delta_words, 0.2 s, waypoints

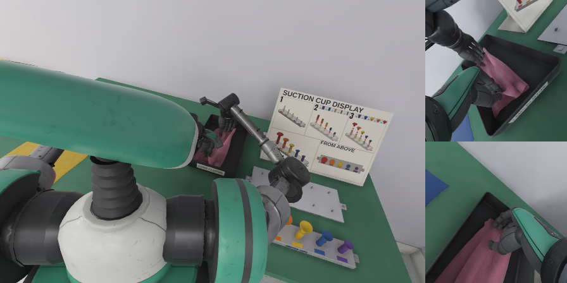R 112 596 739, -4 99 -10, 28 11 95, 35, tips 15 22 125, 21 71 126, 4 73 126, -12 72 121, -28 74 109. L 45 584 577, 0 100 1, -57 1 -82, 0, tips 14 -37 125, 22 -50 126, 4 -51 127, -12 -47 122, -28 -49 110. Base. Camera 619, 8 67 74, 99 -11 0

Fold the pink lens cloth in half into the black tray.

R right 1 down 4 away 1 tipaway 0 open 5t500500500i500510501m500499500r500500500l500500500 L right 2 down 4 away 4 tipaway 0 open 1t502485495i499508497m500507497r500499500l500500500 B500500500
